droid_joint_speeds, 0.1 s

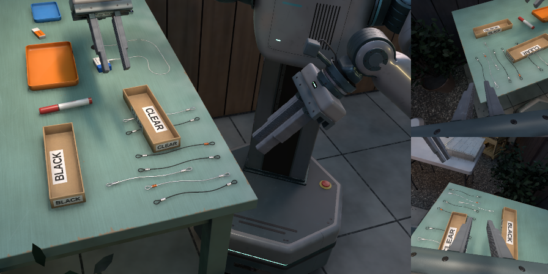R joints -29 82 54 131 -77 69 -6, 473 -388 192, 54 45 -71, 68 -73 5, 36. L joints 71 25 -51 118 -104 87 16, 574 -30 158, 25 -59 -77, -92 -40 0, 24. Torso joints 560. Camera 1271 18 741, -74 -17 -65, -28 96 6

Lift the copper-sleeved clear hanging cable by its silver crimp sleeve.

[-0.11, 0.76, -0.19, 0.02, 0.27, -0.18, 0.05, 0.72, 0.16, -0.56, -0.48, -0.05, -0.22, 0.60, 1.09, 0.81, 0.000]
